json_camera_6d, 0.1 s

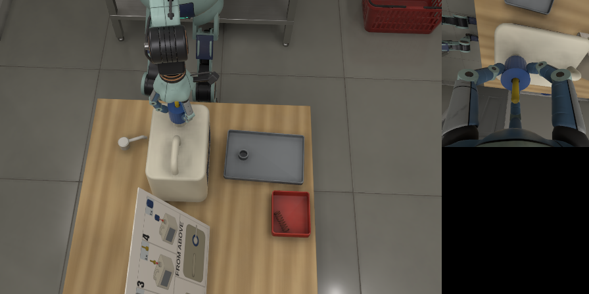R -106 -98 1261, 0 44 90, -40 82 -40, 43, tips 0 -29 146, 26 15 146, -26 15 146. Camera 1310, -1 -45 -89
{"arm": {"position": [-0.106, -0.098, 1.261], "rotation": [0.916, 0.362, -0.176, -0.402, 0.823, -0.401], "gripper": 0.043, "thumb": [0.000, -0.029, 0.146], "index": [0.026, 0.015, 0.146], "middle": [-0.026, 0.015, 0.146]}}

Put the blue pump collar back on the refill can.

{"arm": {"position": [-0.107, -0.096, 1.262], "rotation": [0.653, 0.678, -0.337, -0.757, 0.586, -0.288], "gripper": 0.029, "thumb": [0.000, -0.021, 0.144], "index": [0.015, 0.012, 0.143], "middle": [-0.015, 0.010, 0.142]}}
